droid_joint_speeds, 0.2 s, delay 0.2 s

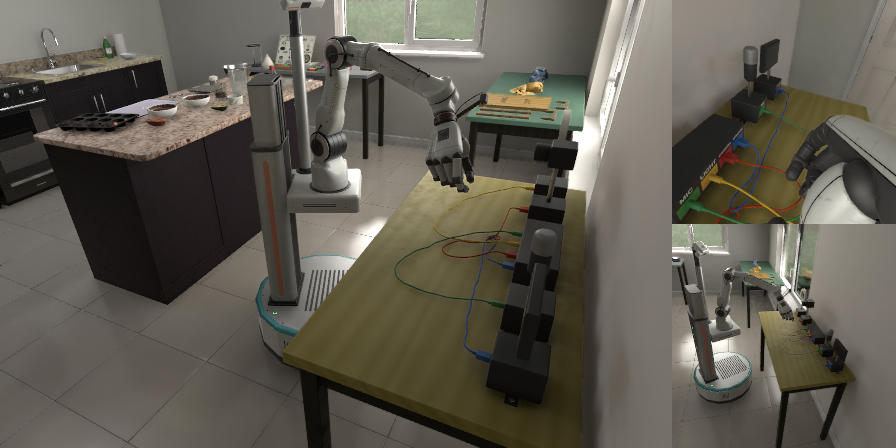R joints 41 8 100 -55 52 90, 503 -494 154, 40 -17 -90, -38 -92 0, 30, tips 23 31 156, 23 102 158, 9 62 105, -14 57 94, -30 56 84. Torso joints 396. Base. Camera 221 -1641 681, -8 87 -49, 100 7 -4

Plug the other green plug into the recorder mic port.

done
